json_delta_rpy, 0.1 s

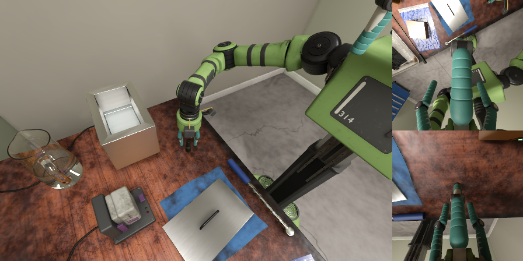R 439 -329 978, 0 0 -100, 50 -86 0, 47. L 349 -27 1457, 0 0 -100, 0 -100 0, 102. Camera 657 10 1552, -37 -50 -79, -84 53 6

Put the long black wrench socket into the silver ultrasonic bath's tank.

{"right": {"position": {"x": 0.1, "y": 0.0, "z": -6.3}, "grip": 0.45}}
